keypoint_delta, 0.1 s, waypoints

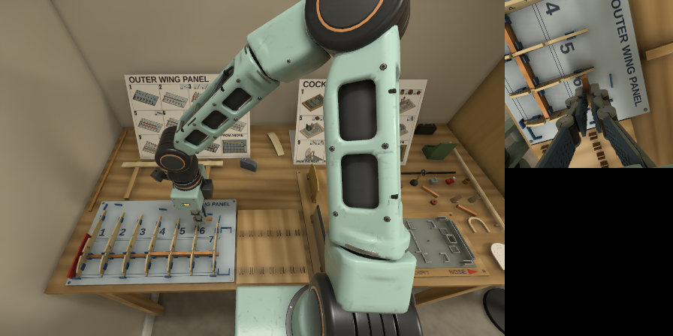R -145 609 308, 0 100 0, 3 0 100, 7. Base. Head -1 52. Camera 1537, 0 78 62, 100 0 0

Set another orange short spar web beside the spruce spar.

R412500454499500506501500493 B500500500 E503500
